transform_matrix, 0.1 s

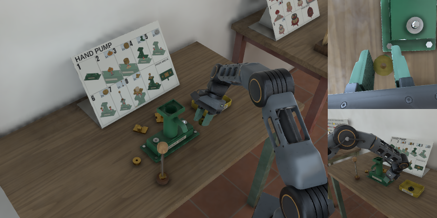R 473 -314 70, 14 52 -84, 97 -26 0, 28. Camera 161 577 1009, 34 -64 -69, -88 -47 0
matrix: 0.217 0.966 0.138 0.473 0.815 -0.257 0.519 -0.314 0.537 0.000 -0.844 0.070; gripper: 0.028

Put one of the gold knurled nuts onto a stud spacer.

matrix: 0.095 0.994 0.058 0.518 0.834 -0.112 0.541 -0.295 0.544 -0.003 -0.839 0.099; gripper: 0.000
